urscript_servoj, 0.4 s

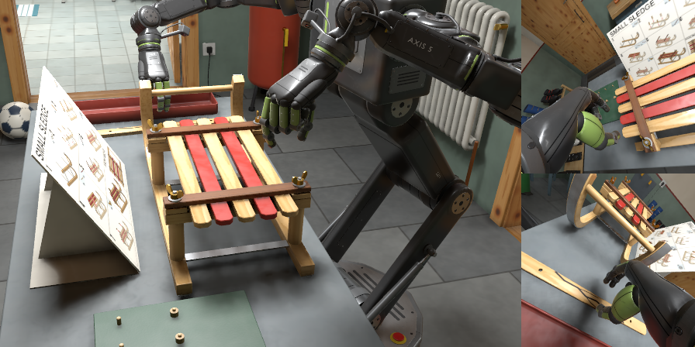R joints 64 75 -74 93 118 -66 -71, 424 -345 81, 0 0 -100, 20 98 0, 43, tips 15 18 124, 24 76 126, 6 76 125, -10 40 66, -21 39 60. L joints 93 75 -71 121 76 -82 45, 445 312 273, 0 0 -100, -100 0 0, 27, tips 15 -18 124, 15 -76 125, 6 -43 75, -10 -40 66, -21 -39 60. Torso joints 402. Base. Camera 937 1055 703, -45 -75 -49, -87 49 4
servoj([1.1244, 1.3023, -1.2871, 1.6236, 2.0533, -1.1555, -1.2325]) # right
rq_move(142) # right
set_thumb([0.015, 0.018, 0.124]) # right
set_index([0.024, 0.076, 0.126]) # right
set_middle([0.006, 0.076, 0.125]) # right
set_ring([-0.010, 0.040, 0.066]) # right
set_little([-0.021, 0.039, 0.060]) # right
servoj([1.6307, 1.3121, -1.2431, 2.1143, 1.3203, -1.4351, 0.7911]) # left
rq_move(184) # left
set_thumb([0.015, -0.018, 0.124]) # left
set_index([0.015, -0.076, 0.125]) # left
set_middle([0.006, -0.043, 0.075]) # left
set_ring([-0.010, -0.040, 0.066]) # left
set_little([-0.021, -0.039, 0.060]) # left
set_torso([0.402])
set_base([0.000, 0.000, 0.0000])

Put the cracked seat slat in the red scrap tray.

servoj([1.1351, 1.3003, -1.3240, 1.6159, 2.0610, -1.1331, -1.2505]) # right
rq_move(162) # right
set_thumb([0.016, 0.026, 0.123]) # right
set_index([0.024, 0.071, 0.125]) # right
set_middle([0.006, 0.072, 0.124]) # right
set_little([-0.021, 0.039, 0.059]) # right
set_ring([-0.010, -0.040, 0.067]) # left
set_base([0.000, 0.000, 0.0002])
